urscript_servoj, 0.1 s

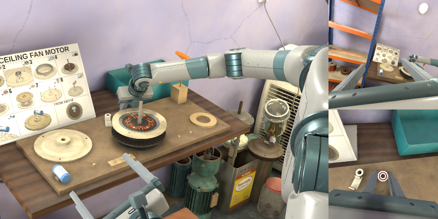R joints 57 49 -71 76 -140 71 81, 732 -532 36, 34 -37 -86, -75 -67 0, 34. L joints -6 20 16 144 -114 58 4, 502 202 307, 77 -63 -8, -55 -72 43, 128. Torso joints 760. Base. Camera 190 914 920, 23 -85 -48, -95 -31 10
servoj([0.9924, 0.8566, -1.2307, 1.3181, -2.4376, 1.2460, 1.4142]) # right
rq_move(187) # right
servoj([-0.1111, 0.3511, 0.2756, 2.5143, -1.9842, 1.0150, 0.0654]) # left
rq_move(0) # left
set_torso([0.760])
set_base([0.000, 0.000, 0.0000])

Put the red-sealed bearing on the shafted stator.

servoj([0.9994, 0.8612, -1.2285, 1.3280, -2.4329, 1.2573, 1.4120]) # right
rq_move(211) # right
set_base([0.000, 0.000, 0.0001])
